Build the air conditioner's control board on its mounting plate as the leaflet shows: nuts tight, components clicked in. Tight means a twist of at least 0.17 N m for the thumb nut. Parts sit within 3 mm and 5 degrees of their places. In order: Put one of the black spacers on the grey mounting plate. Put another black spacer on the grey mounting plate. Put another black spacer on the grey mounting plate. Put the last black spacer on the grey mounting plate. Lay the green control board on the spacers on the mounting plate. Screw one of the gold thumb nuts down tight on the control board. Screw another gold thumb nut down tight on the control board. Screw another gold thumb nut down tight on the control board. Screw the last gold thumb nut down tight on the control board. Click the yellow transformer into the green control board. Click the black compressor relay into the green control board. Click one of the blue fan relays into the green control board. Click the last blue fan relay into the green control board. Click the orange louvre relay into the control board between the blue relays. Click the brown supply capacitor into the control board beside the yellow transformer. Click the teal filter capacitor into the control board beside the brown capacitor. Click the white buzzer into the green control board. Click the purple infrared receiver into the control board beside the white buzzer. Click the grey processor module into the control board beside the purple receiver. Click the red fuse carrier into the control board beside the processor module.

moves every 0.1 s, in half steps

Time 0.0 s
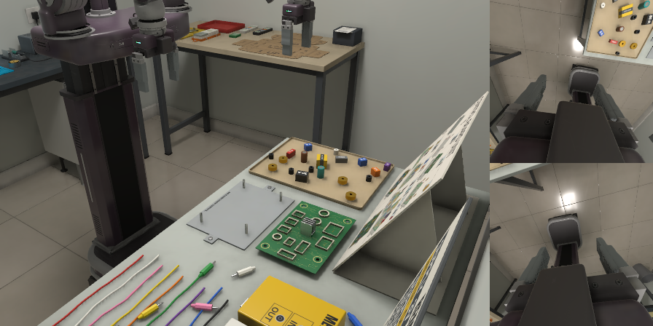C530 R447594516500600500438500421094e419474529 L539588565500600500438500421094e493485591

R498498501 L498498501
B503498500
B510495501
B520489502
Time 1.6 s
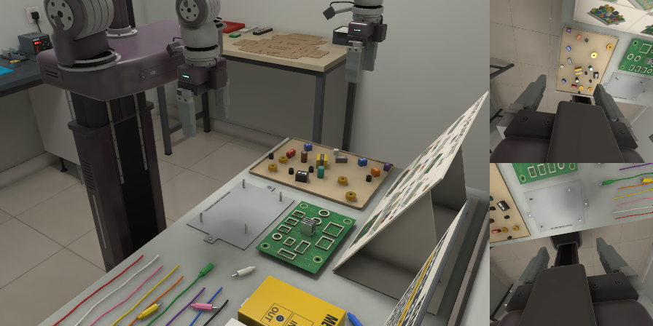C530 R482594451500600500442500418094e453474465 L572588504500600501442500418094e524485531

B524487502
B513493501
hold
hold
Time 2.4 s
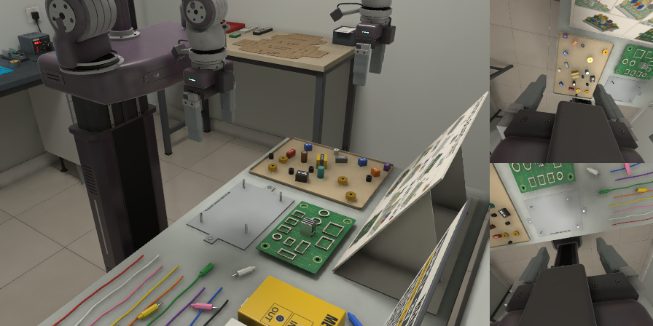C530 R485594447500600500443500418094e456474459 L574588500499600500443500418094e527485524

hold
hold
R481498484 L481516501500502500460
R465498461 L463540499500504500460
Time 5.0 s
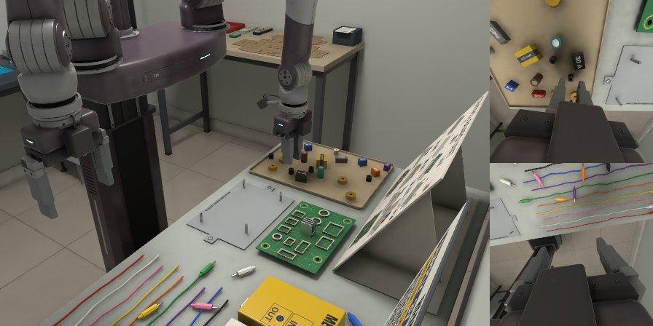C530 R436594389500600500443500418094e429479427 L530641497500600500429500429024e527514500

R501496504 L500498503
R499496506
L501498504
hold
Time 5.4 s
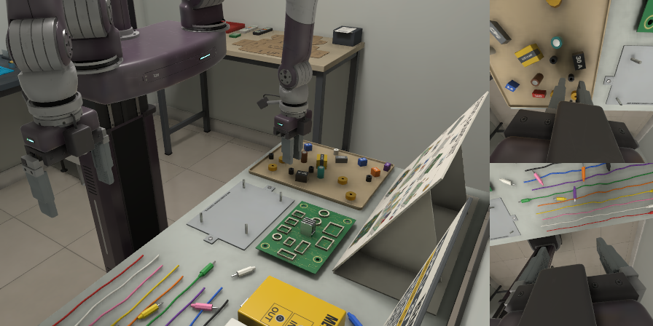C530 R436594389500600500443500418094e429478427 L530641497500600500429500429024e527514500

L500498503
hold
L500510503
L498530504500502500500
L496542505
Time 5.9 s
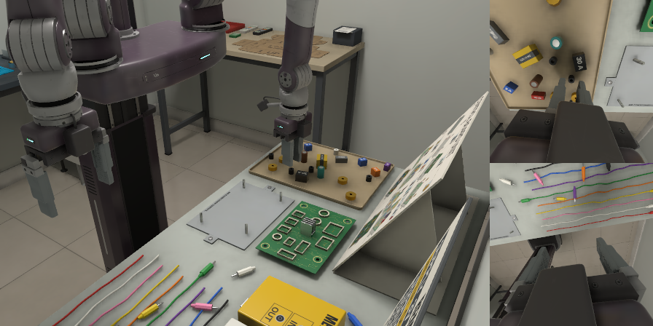C530 R436594389500600500443500418094e429478427 L530644497500600500429500430024e528517500

L498538504
L500524503
L500510503
hold
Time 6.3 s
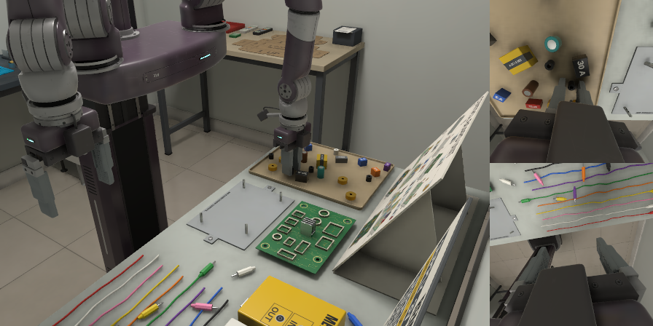C530 R436594389500600500443500418094e429478427 L530650498500600500429500430024e529523499

hold
hold
L500498503500500500476
hold
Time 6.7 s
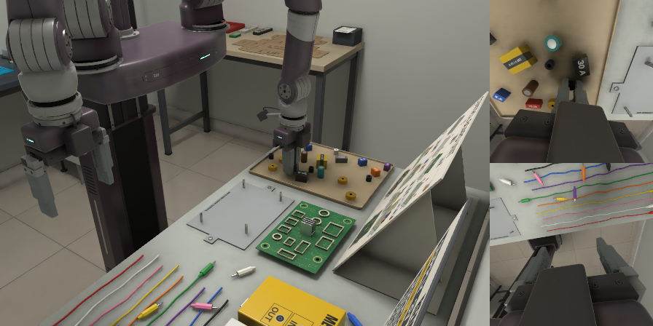C530 R436594389500600500443500418094e429478427 L530650498500600500429500430012e529523499

hold
hold
L500486503
L500466503
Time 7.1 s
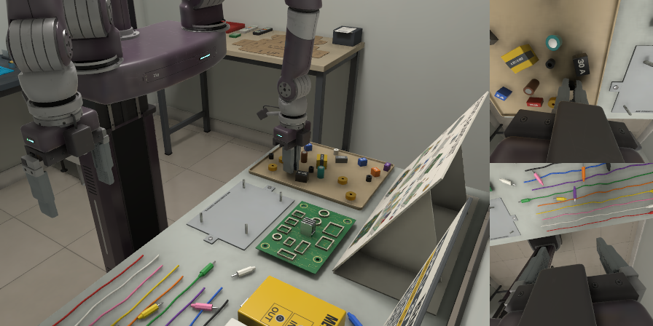C530 R436594389500600500443500418094e429478427 L530648498500600500429500430012e529522499

L489446495
L467434484500502500500
L440444471500506500500
L418472460500508500500
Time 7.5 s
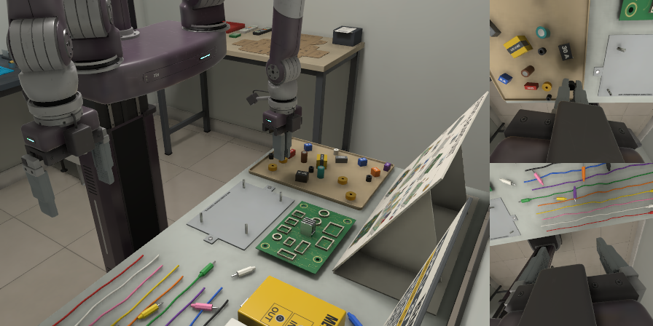C530 R436594390500600500443500418094e429478427 L521637493501600500427501432012e521510497

L408494453500508500500
L404502451500510503500
L414506455500508503500
L430514466
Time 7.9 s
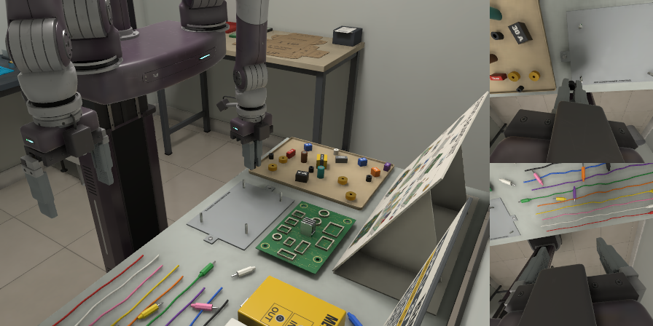C530 R436594389500600500443500418094e429478427 L504637484501600501423501436012e503510486

R501496504 L455520481
L480522492
L494516499
L498508501
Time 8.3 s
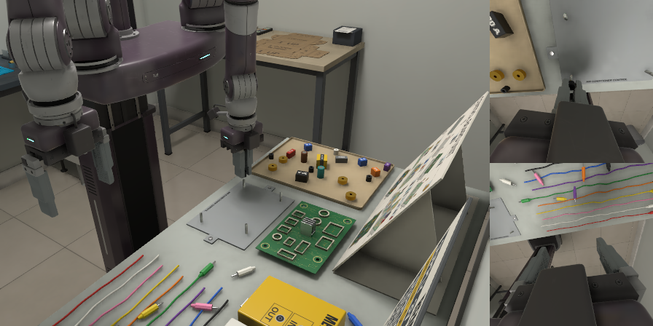C530 R436594389500600500443500418094e429478428 L498641481500600500423500436012e498514483

hold
hold
hold
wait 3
L500502503
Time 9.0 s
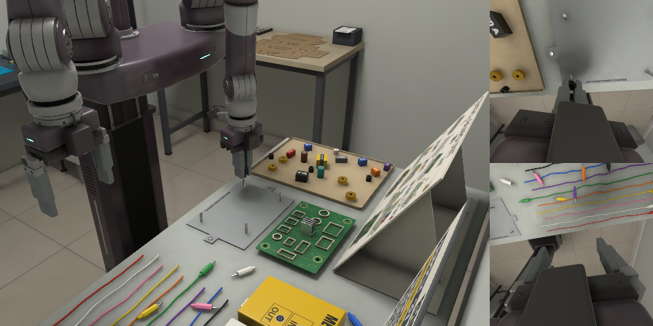C530 R436594389500600500443500418094e429478428 L498642481500600500423500436012e498514483

L500506503
L502508503
L502510503
L500510503
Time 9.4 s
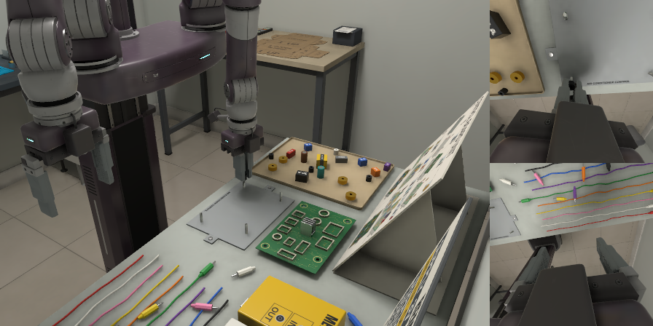C530 R436594389500600500443500418094e429478428 L498644481500600500423500436012e498516482

L500510503
L500512503
L500510503
L500510503
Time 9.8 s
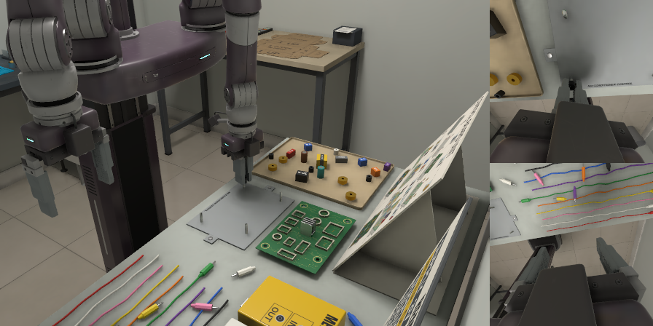C530 R436594389500600500443500418094e429478428 L498646481500600500423500436012e499519481

L500510503
L500510503
L500510503
L500510503
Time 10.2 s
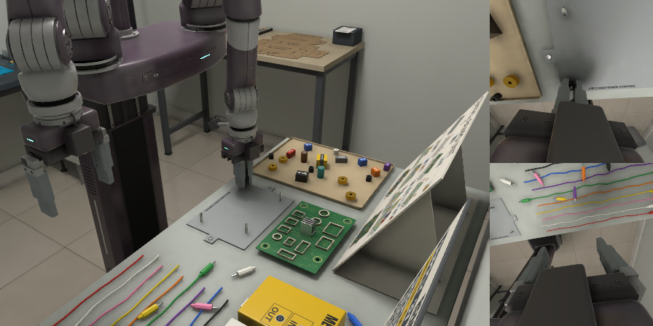C530 R436594389500600500443500418094e429478428 L498648482500600501423500436012e499521481

L500510503
L498510501
L500506503
hold
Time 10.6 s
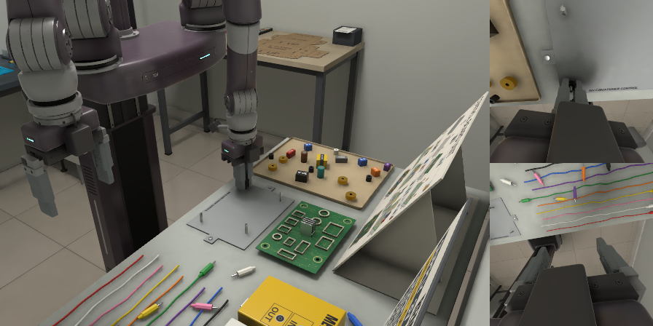C530 R436594389500600500443500418094e429478427 L498650481500600500423500436012e499523481

hold
L500498503
hold
hold
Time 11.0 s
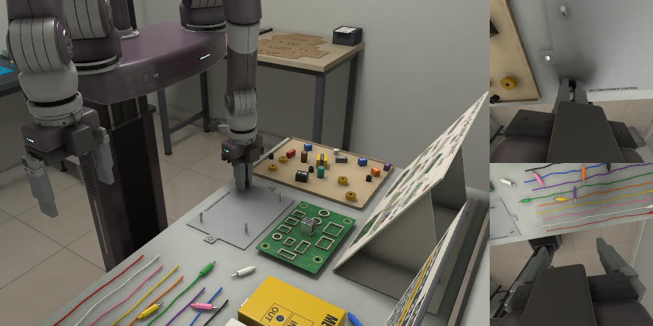C530 R436594389500600500443500418094e429478427 L498650481500600500423500436012e499523481

hold
L500500503500500500511
hold
hold
L500486500
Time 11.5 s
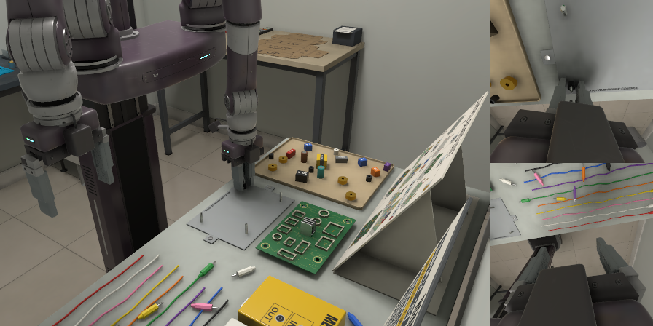C530 R436594389500600500443500418094e429478428 L498650482500600501423500436023e499523481

L500466500
L513446508499510498500
L534434517500528500500
L561446528500556500500
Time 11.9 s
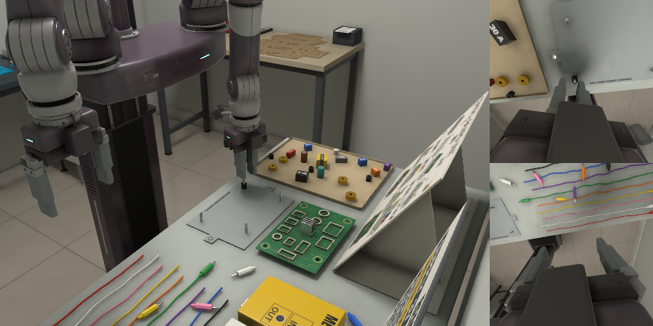C530 R436594389500600500443500418094e429478427 L502640483500600500417500444023e501513484

L583476534500588500500
L595496538500606500500
L599502540502610499500e581504548
L597504539500608497500e574508548
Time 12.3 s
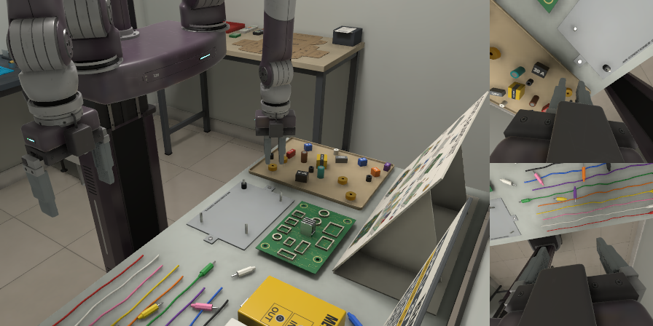C530 R436594389500600500443500418094e429478427 L521637490499600500401499511023e518510494

Re500498500 L593506537500606497500e556512558
L586506532500598497500e547514552
L576508527502582499500e542516542
L558510520500560500500e532516531
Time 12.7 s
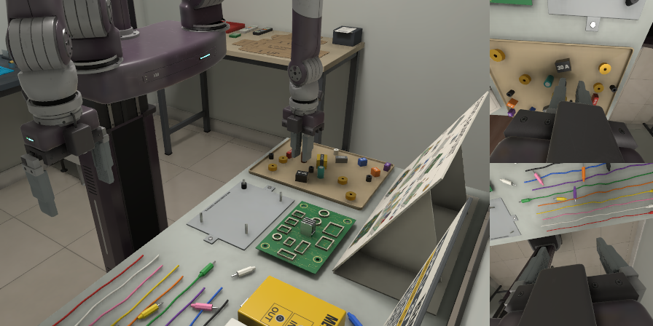C530 R436594389500600500443500418094e429478427 L538639497500600500431500573023e530513504

L541510513498534501500e523514523
L523506508e514508512
L509502506499502498500e505504504
Le500500500
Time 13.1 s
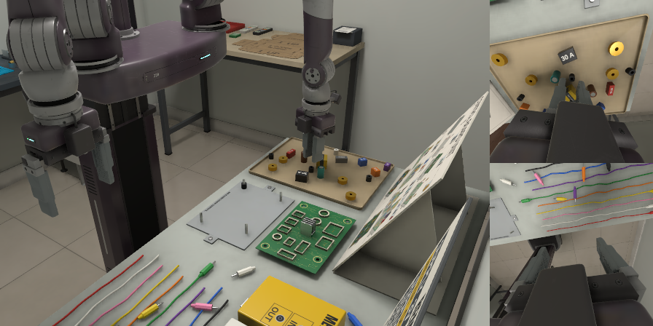C530 R436594389500600500443500418094e429478427 L544641499499600500443500582023e533515507

hold
hold
hold
L497510502
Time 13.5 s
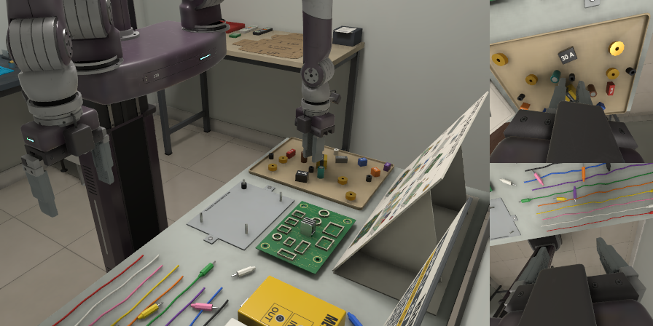C530 R436594389500600500443500418094e429478427 L544641499500600500443500582023e533515507

L495522503
L498532504
L500534503
L500528503
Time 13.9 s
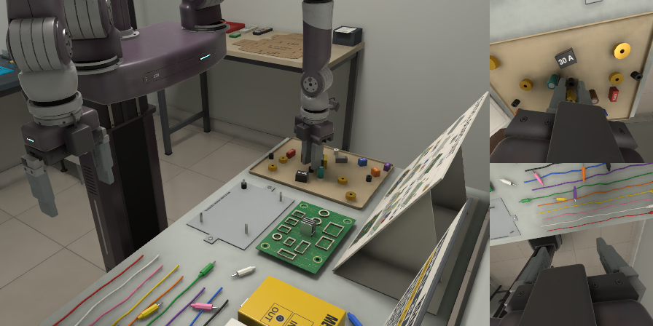C530 R436594389500600500443500418094e429478427 L543647499500600500443500582023e534521506

L498520501
L498510501500500500500
hold
L500498503
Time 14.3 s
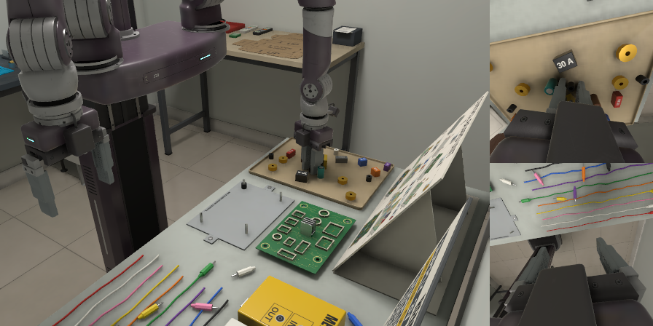C530 R436594389500600500443500418094e429478427 L543650499500600500443500582023e535524506

hold
L500498503500500500477
hold
hold
hold
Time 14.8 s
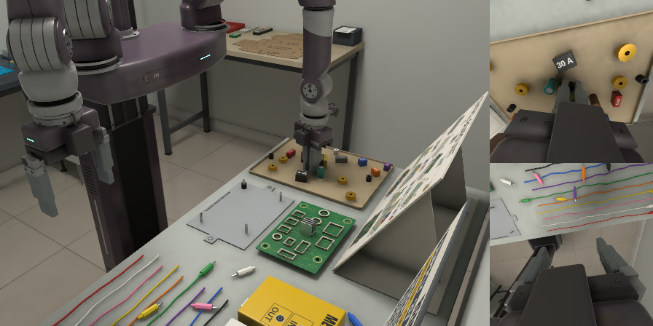C530 R436594389500600500443500418094e429478427 L543650499500600500443500582012e535524506

L498494501
L498472501
L496448498
L469436480
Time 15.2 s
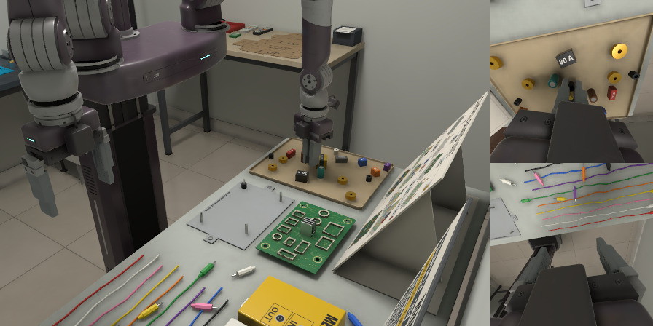C530 R436594389500600500443500418094e429478427 L543645498500600500443500582012e533518506

L438440458500498500500
L414464438
L401486426501496502500
L396498422
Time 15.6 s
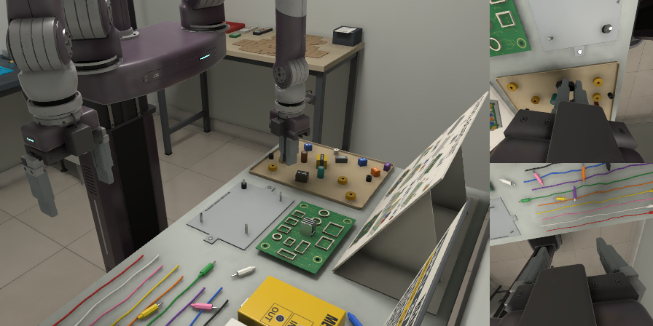C530 R436594389500600500443500418094e429478427 L524636485500600500441500581012e520510496

L396500422501496502500
L396500422500496500500
L396500422498496501500
L394500423498496501500
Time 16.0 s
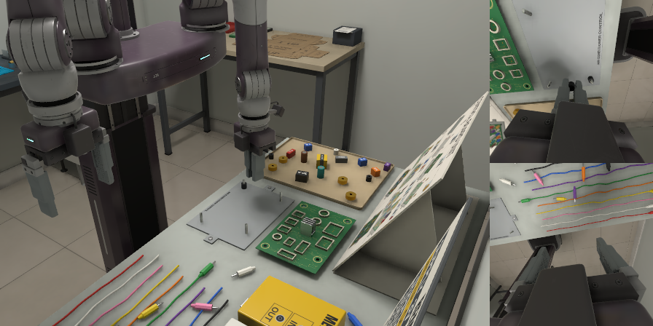C530 R436594389500600500443500418094e429478427 L505637470500600500439500580012e500511483

L392500424498496501500
L394500423498496501500
L398502425500496503500
L413508439
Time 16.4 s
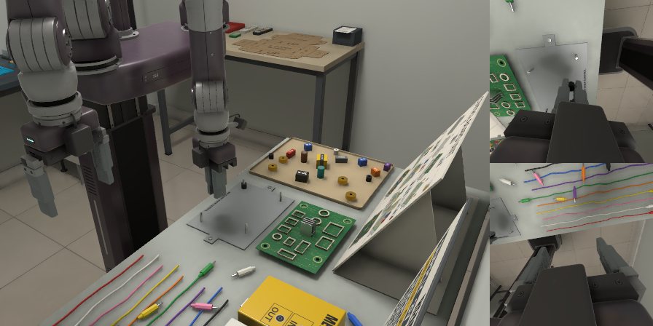C530 R436594389500600500443500418094e429478427 L483637454501600500437500578012e482514477

L433516454498498501500
L460522475
L484522492
L496514501
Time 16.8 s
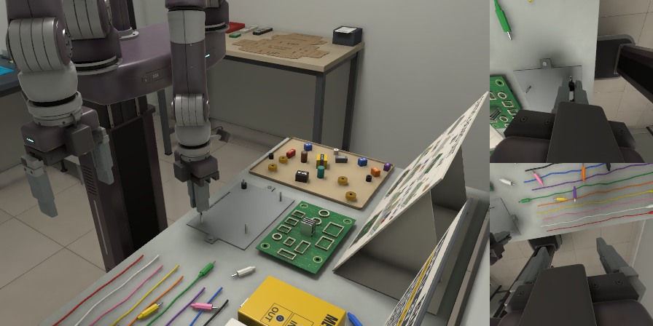C530 R436594389500600500443500418094e429478427 L474642447500600500436500577012e475520475

L500506503
hold
hold
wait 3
L500500503
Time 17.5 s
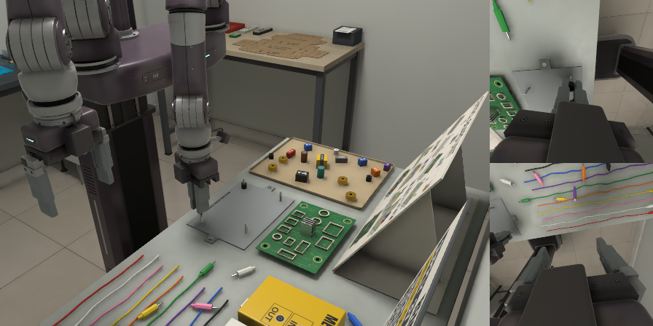C530 R436594389500600500443500418094e429478427 L474642447500600500436500577012e475520475

L498504501
L498508501
L498510501
L500512503
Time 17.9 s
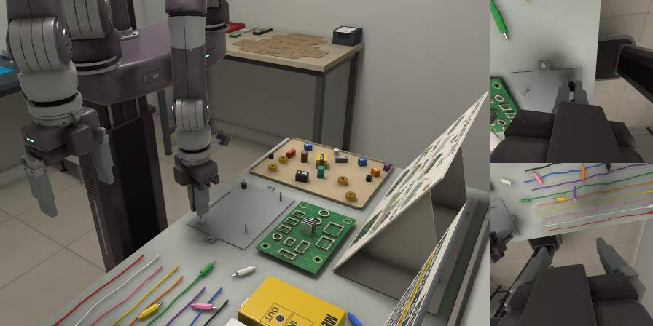C530 R436594389500600500443500418094e429478427 L474644447500600500436500577012e475522474

L500510503
L500514503
L498510501
R500498503 L498510501
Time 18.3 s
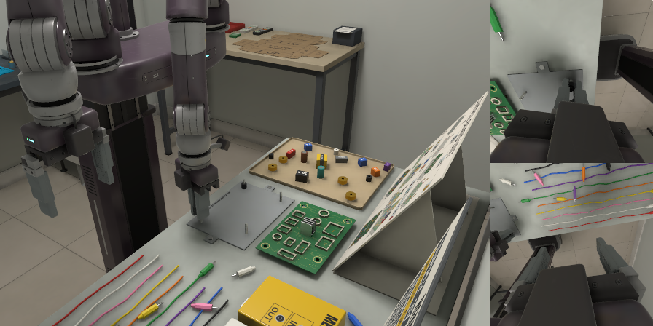C530 R436594389500600500443500418094e429478427 L474647447500600500436500577012e475524474

L500510503
L500510503
L500510503
L498510501
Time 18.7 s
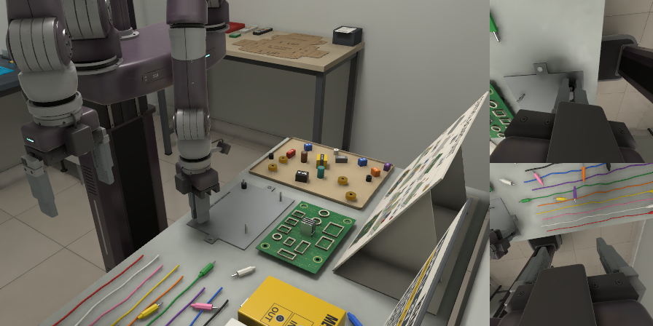C530 R436594389500600500443500418094e429478427 L474649447500600500436500577012e475527473

L498510501
L498508501
hold
hold
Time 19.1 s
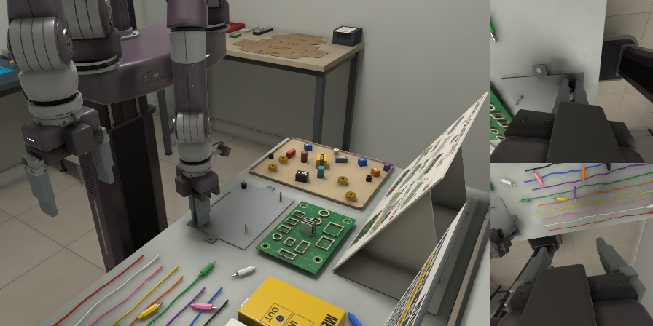C530 R436594390500600500443500418094e429478427 L474650447500600500436500577012e474528473

hold
L500498500
hold
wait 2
L500498503
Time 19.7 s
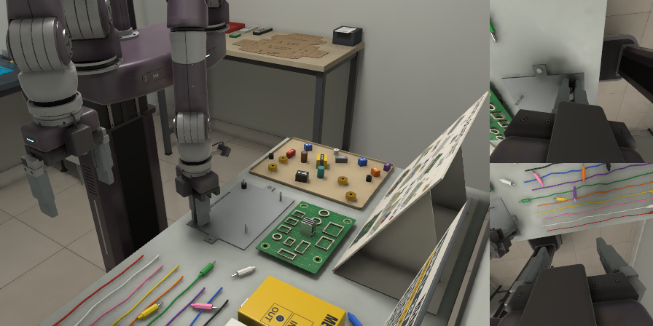C530 R436594389500600500443500418094e429478427 L474650447500600500436500577012e475528473

hold
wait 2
L500498503500500500510
L500498503500500500509
hold
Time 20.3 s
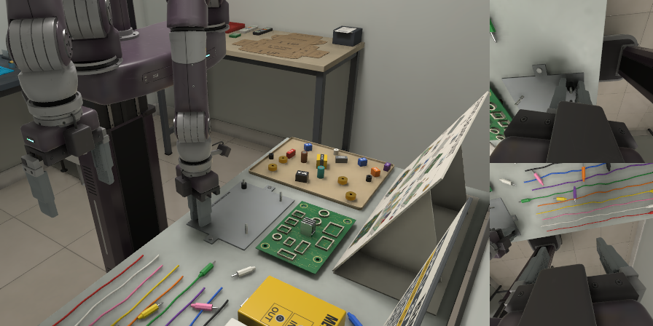C530 R436594389500600500443500418094e429478427 L474650447500600500436500577022e475528473

hold
L500496503
L500478503
L502456503
L528438512500490500500
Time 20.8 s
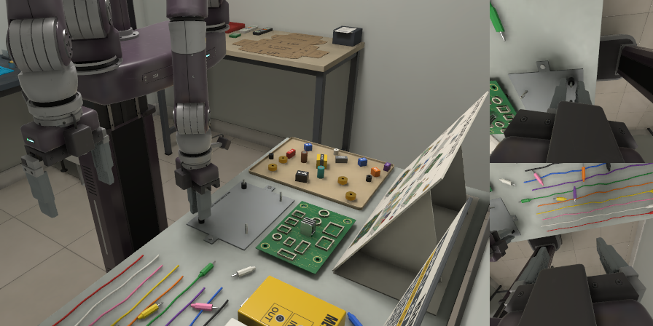C530 R436594389500600500443500418094e429478427 L475644447500600500436500577021e475524474

L560434526500478500500
L590456537500466500500
L609486543500456500500
L617500544500450500500
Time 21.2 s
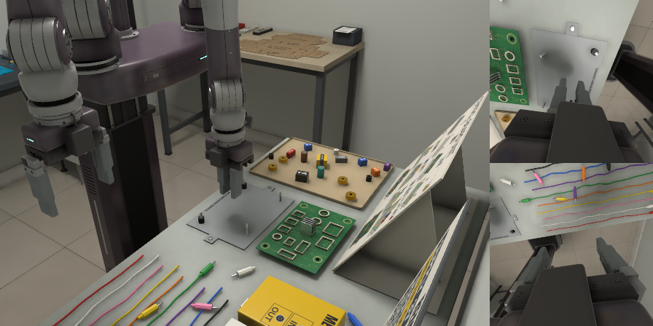C530 R436594389500600500443500418094e429478427 L494637454500600499418500557021e488514478

L618502546502450499500
L618502549502450499500
L617502547502450499500
L618500546500448500500
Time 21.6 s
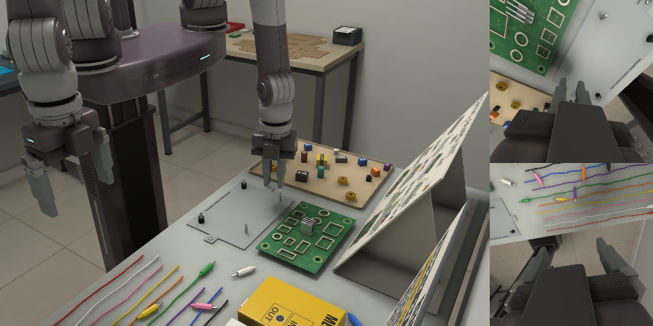C530 R436594389500600500443500418094e429478427 L519637463499600500403499524021e507514484

L620500548500448500500
L618502549502450499500
L618502549500450497500
L618502546500450497500
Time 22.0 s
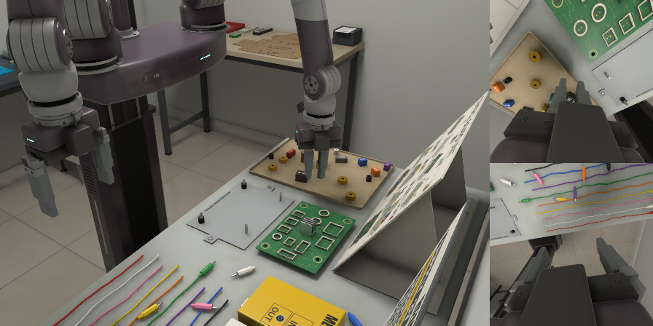C530 R436594389500600500443500418094e429478427 L544638473499600499401499487021e523516494

L618502546502450499500
L618502549502450499500
L617504547500450497500
L601508542500458497500
